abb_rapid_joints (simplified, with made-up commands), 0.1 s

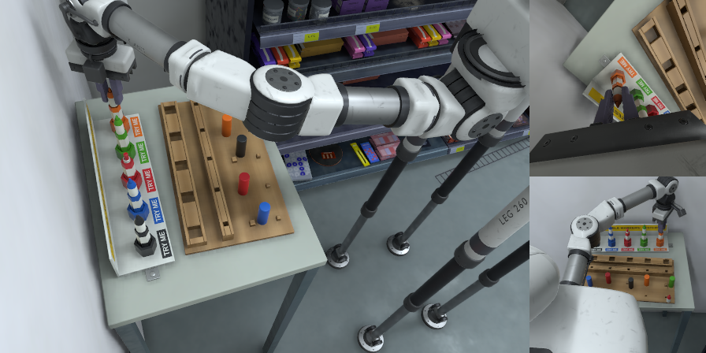R joints -3 99 93 56 81 93 64, 839 -281 113, -1 1 -100, -89 45 1, 16. Torso joints 635. Base. Camera 787 392 776, -25 -52 -82, -95 28 11
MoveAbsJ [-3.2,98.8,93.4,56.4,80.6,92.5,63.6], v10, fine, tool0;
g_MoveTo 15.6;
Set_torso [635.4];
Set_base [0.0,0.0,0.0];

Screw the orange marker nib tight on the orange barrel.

MoveAbsJ [-3.2,98.4,92.6,56.6,81.7,93.0,89.8], v40, fine, tool0;
g_MoveTo 7.6;
